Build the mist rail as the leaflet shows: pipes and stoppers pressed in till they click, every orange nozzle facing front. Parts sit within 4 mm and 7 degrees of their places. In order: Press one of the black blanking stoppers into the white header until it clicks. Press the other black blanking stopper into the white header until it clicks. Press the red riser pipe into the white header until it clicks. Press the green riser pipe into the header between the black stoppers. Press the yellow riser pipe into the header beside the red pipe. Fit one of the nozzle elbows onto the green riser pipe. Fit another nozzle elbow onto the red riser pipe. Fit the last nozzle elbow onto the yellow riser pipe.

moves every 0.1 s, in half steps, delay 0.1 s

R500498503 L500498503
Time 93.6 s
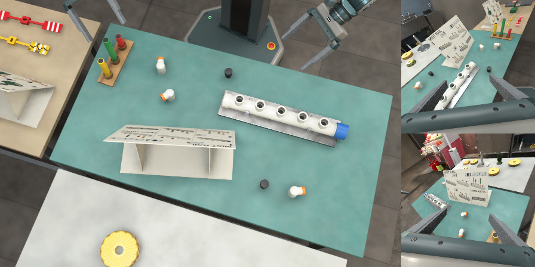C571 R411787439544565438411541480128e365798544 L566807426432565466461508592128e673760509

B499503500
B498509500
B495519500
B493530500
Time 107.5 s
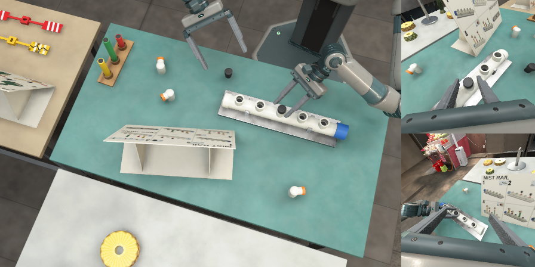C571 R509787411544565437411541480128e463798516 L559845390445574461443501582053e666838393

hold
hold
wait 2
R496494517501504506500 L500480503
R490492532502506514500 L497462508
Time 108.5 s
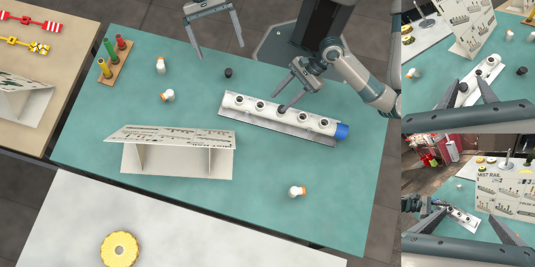C571 R505785418528572437405528488128e462793520 L555837396444575464446501584056e659833391

R473488555507522539500 L415500599505526493500
R476488551506518533500 L414510601503530495500
R482486546504514525500 L414516601502530497500
R485488541503508517500 L417524600502530497503
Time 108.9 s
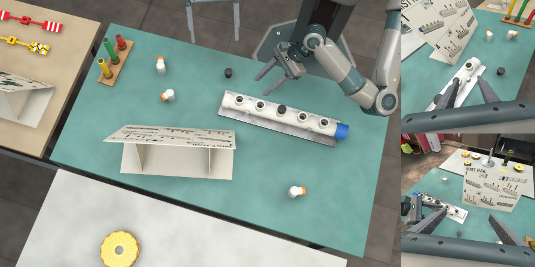C571 R500784428504578438400506501128e461784524 L539837412442577474460501592056e643828392

R493492527 L417528600502530497500
R498496513502502504500 L419532597503528500500
L426534587503524500500
L438534574502518501500
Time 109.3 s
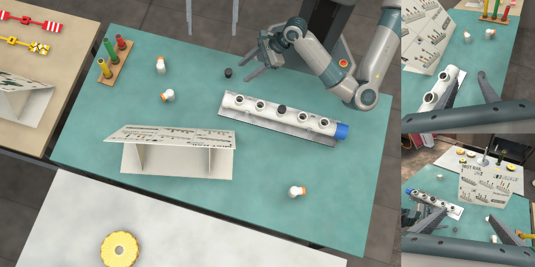C571 R498783432497579438400500504128e460782527 L524843429440579485477501597059e628830397

L457532553
L472528536
L487518518502502501500
hold
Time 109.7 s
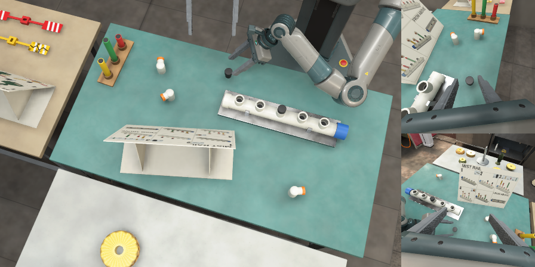C571 R498783432497579439400500505128e460782526 L516849439440579489483500598059e620833403

hold
hold
hold
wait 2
R504496501
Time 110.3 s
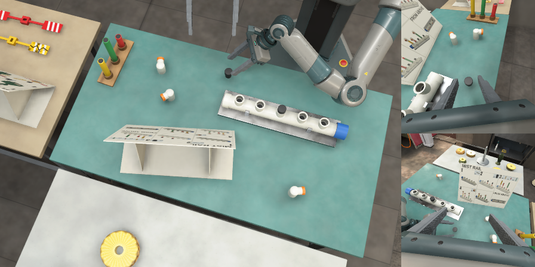C571 R498783432497579439400500505128e460782526 L516849439439579490483499599059e620834404

R506494502
hold
hold
hold
L494510501
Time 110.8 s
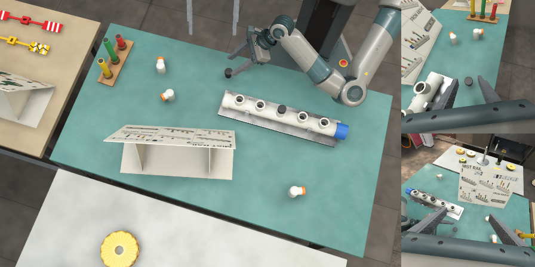C571 R498782432497579439400500505128e460781526 L516849439439579490483499599059e620834404

L487522498499500502495
L482540497
L482548497
L488544499
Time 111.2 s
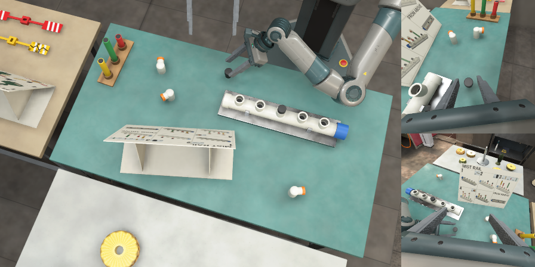C571 R498782432497579439400500505128e460781526 L513854438439579490483500599054e620836405

L494534501
L500518500
hold
hold
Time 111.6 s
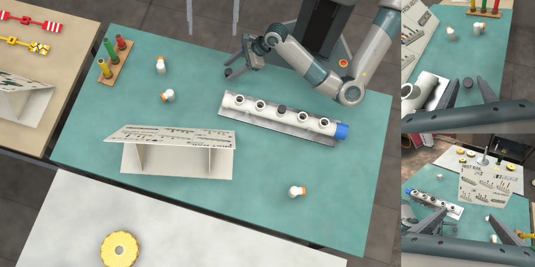C571 R498782432497579439400500505128e460781526 L512860438439579490483500599054e621839406

L502498501498500499460
L502498501498500499460
L502498501500500500460
L502498501500500500490
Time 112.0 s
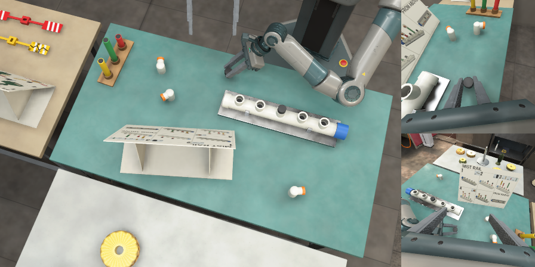C571 R498782432497579439400500505128e460781526 L512860438439579489483501599030e621839406

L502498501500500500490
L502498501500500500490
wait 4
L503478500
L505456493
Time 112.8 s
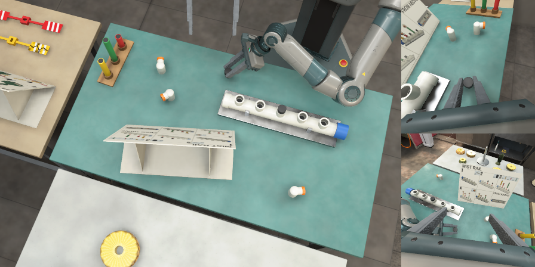C571 R498782432497579439400500505128e460781526 L512860438439579489483500599029e621839406

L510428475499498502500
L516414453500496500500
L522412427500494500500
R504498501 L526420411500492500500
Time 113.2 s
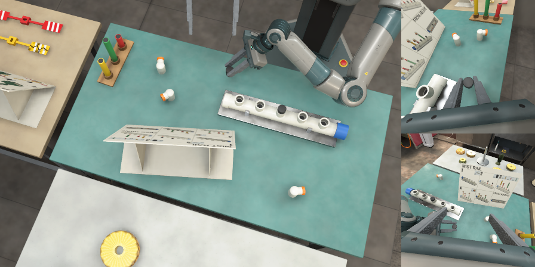C571 R498782432497579439400500505128e460781526 L513848433439579488482500598031e620834403

L528432398500492500500
L529444393500492500490
L528458398499494502490
L526472408497494500490
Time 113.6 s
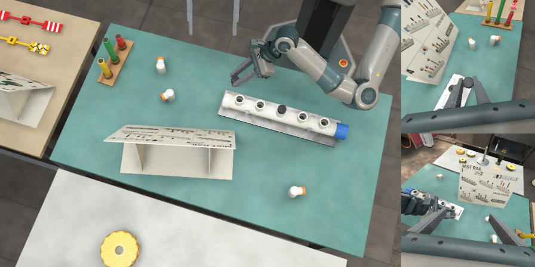C571 R498782432497579439400500505128e460781526 L518837415440579486477500597029e626825396

L521492432
L515504454
L509508477500498500500
hold
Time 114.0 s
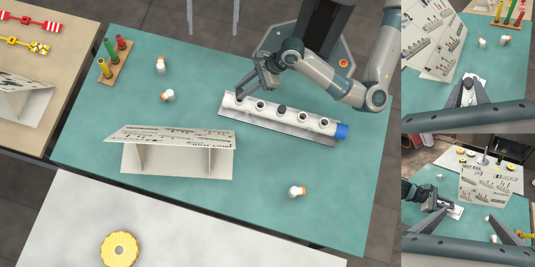C571 R498782432497579439400500505128e460781526 L521836404441579484475501597029e632822393

hold
hold
L504504501
L506512502500500503500
L504516501
